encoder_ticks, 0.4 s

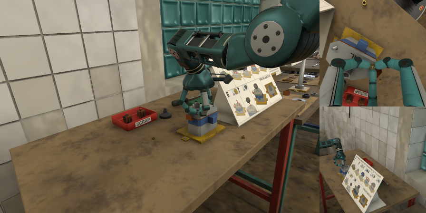R joints 2 27 68 -39 -89 -101, 539 -85 89, -1 1 -100, -13 99 1, 13, tips 0 -15 136, 12 7 136, -12 7 135. Torso joints 842. Base. Camera 101 351 346, 79 -51 -34, -56 -82 -8
2071,2359,2825,1604,1040,895,13,0,-15,136,12,7,136,-12,7,135,842,0,0,2048

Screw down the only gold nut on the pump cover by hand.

2133,2252,2997,1882,1314,261,16,0,-16,136,14,8,136,-13,8,135,842,0,0,2048
